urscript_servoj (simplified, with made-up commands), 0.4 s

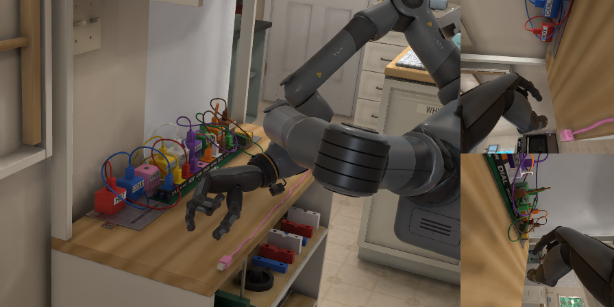R joints 134 42 -119 112 -109 93 -102, 514 -149 75, 13 -76 -63, 97 -3 24, 18, tips 16 22 124, 26 70 125, 6 44 75, -13 41 67. L joints 130 110 -128 145 -141 107 -122, 383 411 61, -13 75 -65, -91 -36 -23, 18, tips 17 -22 123, 26 -70 125, 6 -44 75, -13 -40 66. Torso joints 454. Base. Camera -200 1351 607, 47 -81 -34, -85 -53 8
right: servoj([2.3321, 0.7251, -2.0743, 1.9527, -1.9066, 1.6314, -1.7801])
right: rq_move(207)
right: set_thumb([0.016, 0.022, 0.124])
right: set_index([0.026, 0.070, 0.125])
right: set_middle([0.006, 0.044, 0.075])
right: set_ring([-0.013, 0.041, 0.067])
left: servoj([2.2755, 1.9217, -2.2401, 2.5241, -2.4690, 1.8644, -2.1325])
left: rq_move(207)
left: set_thumb([0.017, -0.022, 0.123])
left: set_index([0.026, -0.070, 0.125])
left: set_middle([0.006, -0.044, 0.075])
left: set_ring([-0.013, -0.040, 0.066])
set_torso([0.454])
set_base([0.000, 0.000, 0.0000])

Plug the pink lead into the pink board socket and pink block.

right: servoj([2.3397, 0.7300, -2.0700, 2.0088, -1.8961, 1.6532, -1.7366])
right: rq_move(206)
right: set_thumb([0.016, 0.023, 0.124])
right: set_index([0.025, 0.070, 0.125])
right: set_ring([-0.013, 0.041, 0.066])
left: set_index([0.025, -0.071, 0.125])
set_base([0.000, 0.000, -0.0003])
